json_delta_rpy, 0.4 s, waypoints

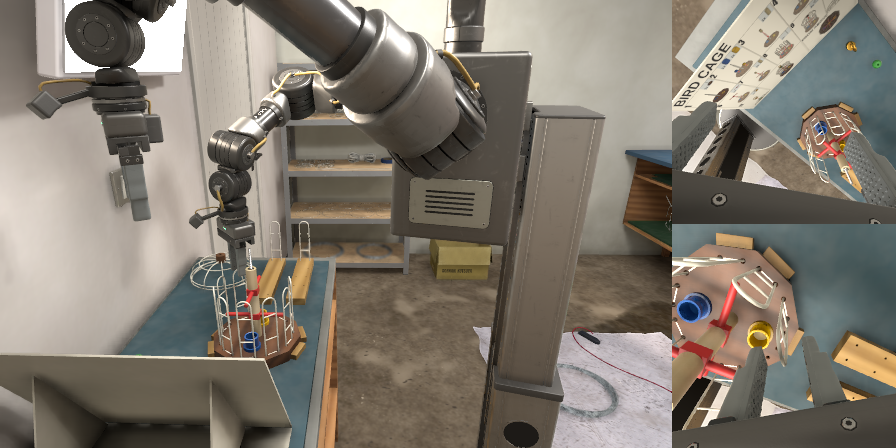R 532 -16 1004, -1 2 -100, 80 -60 -2, 32. L 460 341 1285, 0 0 -100, 72 -70 0, 110. Base. Camera 23 800 1451, 29 -90 -34, -95 -30 -1

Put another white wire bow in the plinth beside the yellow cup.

{"right": {"position": {"x": -4.7, "y": -50.9, "z": 42.4}, "rotation": {"roll": 0.0, "pitch": -0.1, "yaw": -7.2}}, "left": {"position": {"x": -0.1, "y": -0.3, "z": 0.1}}, "base": {"forward": -0.1, "left": 0.0, "turn_left": 0.0}}
